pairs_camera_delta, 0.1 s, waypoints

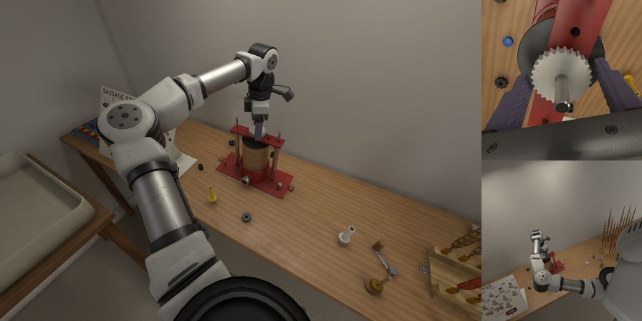R 56 -104 664, 0 71 70, 0 70 -71, 69. Base. Camera 617, 0 -71 -70

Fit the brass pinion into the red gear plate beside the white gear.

position x=+0 y=-17 z=-17 rotation rx=+0.2 ry=-0.1 rz=+0.1 | base forward=+0 left=+0 turn_left=+0.0
